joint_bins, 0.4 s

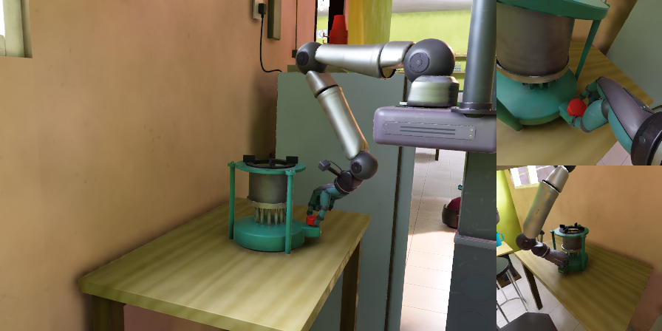R joints 15 87 0 126 3 -78 32, 362 -63 75, 27 22 -94, 74 -67 6, 21, tips 14 21 124, 15 69 126, 7 45 62, -10 43 56, -22 41 51. Torso joints 890. Base. Camera -120 1161 470, 50 -85 -18, -86 -51 2

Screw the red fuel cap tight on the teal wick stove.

148 156 185 113 205 84 162 15 128 128 128 128 128 128 128 128 128 128 128 128 128 128 128 128 128 128 128
